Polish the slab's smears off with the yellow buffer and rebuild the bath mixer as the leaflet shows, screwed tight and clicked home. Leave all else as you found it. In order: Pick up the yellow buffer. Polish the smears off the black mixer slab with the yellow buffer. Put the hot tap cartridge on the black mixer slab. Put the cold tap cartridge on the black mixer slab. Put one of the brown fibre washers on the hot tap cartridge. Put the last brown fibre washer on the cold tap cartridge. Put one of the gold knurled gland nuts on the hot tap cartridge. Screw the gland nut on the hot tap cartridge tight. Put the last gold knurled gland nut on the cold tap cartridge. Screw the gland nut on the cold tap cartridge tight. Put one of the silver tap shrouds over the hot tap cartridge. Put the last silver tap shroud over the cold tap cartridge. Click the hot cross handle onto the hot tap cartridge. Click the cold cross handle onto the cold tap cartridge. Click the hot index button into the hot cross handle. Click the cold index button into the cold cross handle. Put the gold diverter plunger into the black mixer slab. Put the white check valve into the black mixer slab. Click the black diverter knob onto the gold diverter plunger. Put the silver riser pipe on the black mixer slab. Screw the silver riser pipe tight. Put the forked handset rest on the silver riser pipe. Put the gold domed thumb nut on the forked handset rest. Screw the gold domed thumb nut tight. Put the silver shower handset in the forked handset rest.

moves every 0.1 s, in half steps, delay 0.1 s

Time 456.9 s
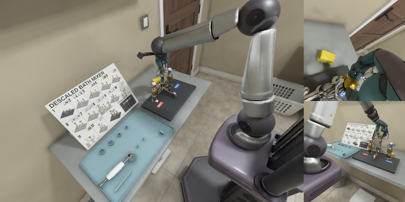C545 R501618435513599506494494600023t513528624i523566625m506567626r490541557l478540552e570534363

Ri500499500
hold
R504500498500480500500
R504500498499438502500
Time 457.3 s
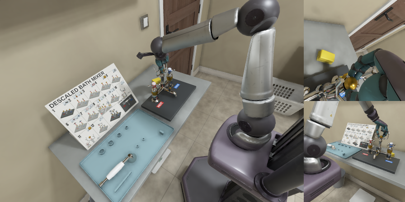C545 R501618435514599506494494600025t513527624i524566625m506567626r490541557l478540552e570534363

R507500498500402500500
R508498496500388500500e582490495
R507500498500390500500m500501500e588504523
R506500499499396502500r500499501l501500501
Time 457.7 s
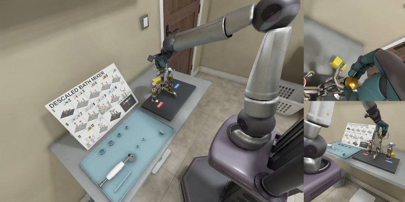C545 R502619434510599511445496583025t513527624i524566625m506568626r490541557l478540552e579532361

R504498501500396503500e621550599
R504494501500394503500t502502500m500496499r500499505l501499505
R505490504501388506500t502505500i500497500m500494499r500500508l500499507
R506490505499380504500
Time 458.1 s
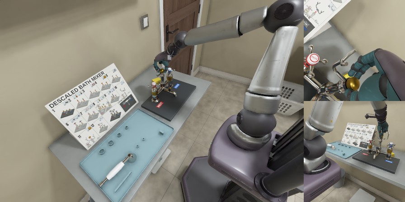C545 R501620434503599514407497536023t515528624i524565625m506566625r490540561l479539555e597538374

R508492506501394506500t500499500i500497501m499500500
R506494505499430504500i500497501m500501500
Ri500498500
Rt500509498i499497498m500496499r500500499l501500499
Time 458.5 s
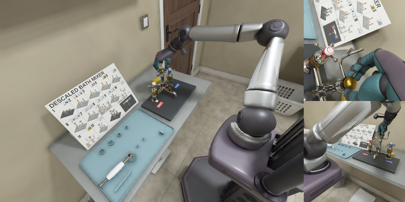C545 R502619435493599513402495483023t516527625i524563626m506565625r490541566l478539560e611561396

Rt501515496i499494497m500493497r500500497l501500497
Rt500510497i499495498m500495498
R501498496500504500500t500511497i499493498m500495498r500500497l501500497
R499498494500536500500t500513497i499492498m500494498r500500497
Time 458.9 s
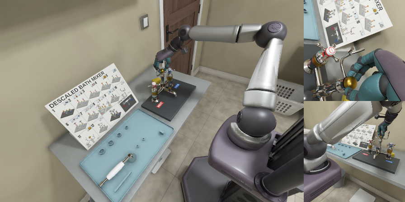C545 R502619435492599512402495481019t516530624i524563625m506564625r490540563l479539557e611563398

R498498493500576500500l501500498
R498498493501604498500r500500497l500500498
R496500495501610498500t503514496l500500498e396360351
R498500496502608501500t505517495i498493498m499492497r500501497l500500498
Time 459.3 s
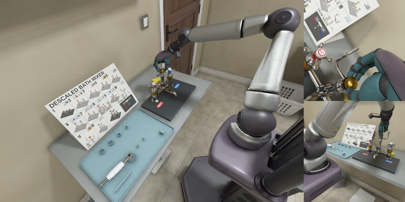C545 R502619435499599514403496523018t512530624i524562625m507564625r490540560l479539554e607549386

R500498497502604501500t506519494i498492497m499491496l500501498
R500496497502602501500r500501498
R498496499502602501500t506519494i499491497l500501499e402476434
R498496499503612500500r499501499l500501499
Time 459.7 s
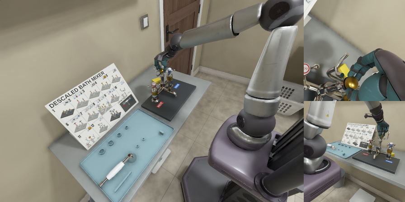C545 R502619435508599512433496574017t513531624i524563625m506564625r490541557l479540552e586533364

R497496500503622500500t505516495i499492497m500492497
R497496500504598498500t502506498i499496499m500496499r500501500
R498494499504558498500t499499500i499500500m500501500r501499500l500499501
Rt499497500i499503500m500503500
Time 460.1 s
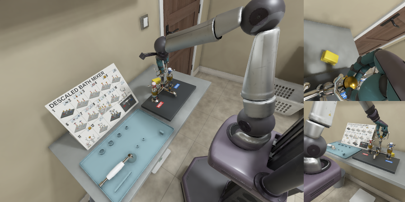C545 R501619435513599506488496599019t514530624i524563625m506564625r490542557l478541551e572533361

Rt500497500i500503500m500503500
Ri500502500
hold
hold
R503500500500498500500
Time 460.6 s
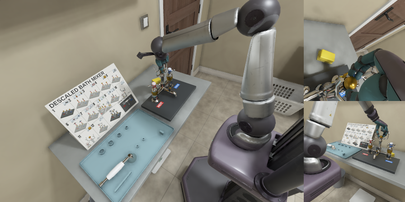C545 R501618435514599506494495600025t513527624i524566625m506568625r491541557l478540552e569534362

R503500500500464500500
R504502498500420500500e559484485
R506500495500394500500
R508500496499390502500t501499500i500501500r500499502l501499503
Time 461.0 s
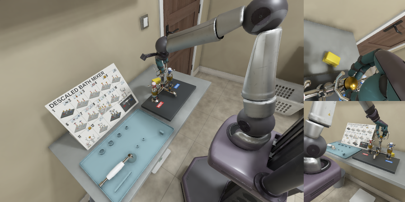C545 R501619435512599509468496595025t513527624i524566625m506568625r491541557l478540552e573533361

R504498498500394503500r499501505l501499504e590508534
R504498501500396503500i500501500r499501504
R504498501500396503500r500500503
R506494502500394503500t501504500i500495500m500495500r500499505l500500504e634592637
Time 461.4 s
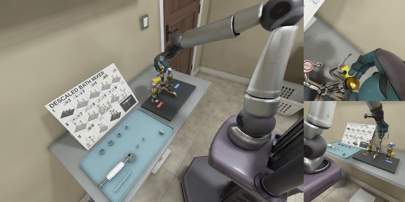C545 R501620434506599513419497558027t514526624i524568625m506568625r490541561l479539556e587533365

R506492502500388503500i500495500
R506490505499384504500i500495500m500495500
R508492503499406504500t500498500i500495500m501500500
R506496502499442504500i500495500
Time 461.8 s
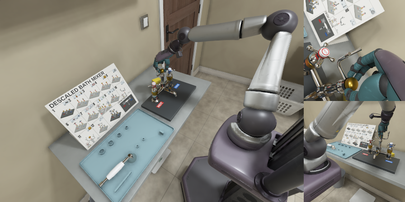C545 R502619435496599514400496498021t516528624i524563626m506564626r490540566l479539560e607551389

Rt499505499i499497499m500497499
Rt501513497i498493497m499493497r500500498l500500498
Rt502520495i498490496m499490496r500500497l501500497
R501498498t502519494i498489496m500490496r500500497
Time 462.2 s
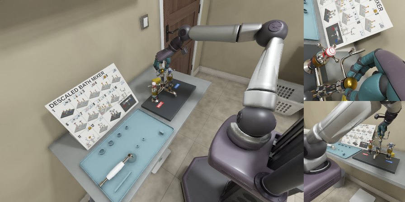C545 R502619435492599513402495481019t515529624i524563626m506563625r490540565l478539559e611561397

R501498498500512500500t502517495r500500497l501501497
R500498497500550500500t501512496i498491497m500492497r500500497
R498498496500588500500t501512497r500500497l500500498
R498500496500606500500m499493498r500500497l500500498
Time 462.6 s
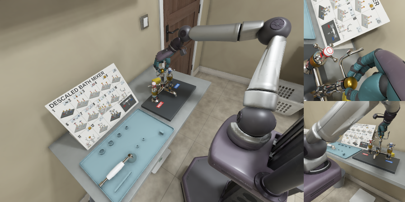C545 R502619435495599513400495496018t515529624i524562625m506563625r490540561l479540555e610558395

R498500496502608501500t502515496m500492497l500500498e389372353
R500500497502604501500t503517495i499490497m500491497r500501497l500501498
R500498497502600501500t504519494m500491496l500501498
R500496497502598501500i498490497
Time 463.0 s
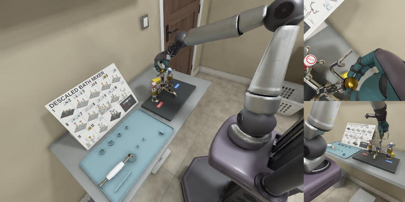C545 R502619435504599514416496554018t514530624i524562625m506563625r490541558l479540553e594537372

R498496499502600501500r499501499l500501499e409484442
R500496500503612500500m499490496l500501499
R499496502503620500500t503514496i498491497m500491497
R500496500504594498500t501505499i499496499m500497499r501500500
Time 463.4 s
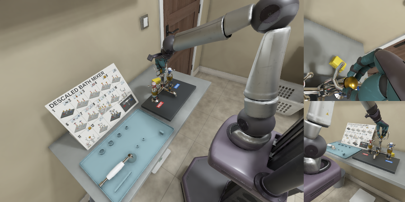C545 R502619435511599508462496592018t515530624i524562626m506563625r490542556l478542551e578532360

R500496500504556498500t499499500i500501500m500501500l500499501
R501496498t499497500i500503500m500503500
Rt500497500i500503500m500504500
hold
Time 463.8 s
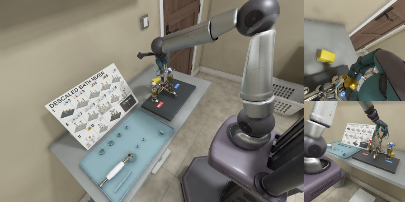C545 R501619435514599506494495600023t514527624i524565626m506566626r491542556l478541552e569534361

Ri500501500
Ri500502500r499499502l501500502
R501500498500494500500r499499504l501498503
R504500498500458500500t501499500l501498505
R505500496499416502500r500500506
